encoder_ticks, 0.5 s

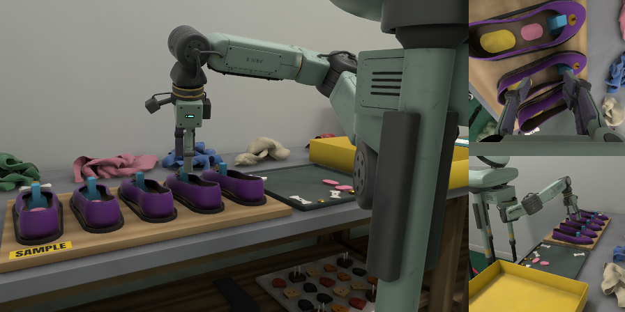R joints 34 112 -71 118 -81 100 12, 634 179 954, 32 -9 -94, 91 -25 34, 59. Torso joints 572. Base. Camera -140 474 1131, 86 -46 -21, -47 -88 1
2433,3319,1243,3390,1126,3186,2185,59,572,0,0,2048

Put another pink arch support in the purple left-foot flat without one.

2608,3295,1286,3429,1201,3233,2304,59,571,0,0,2048
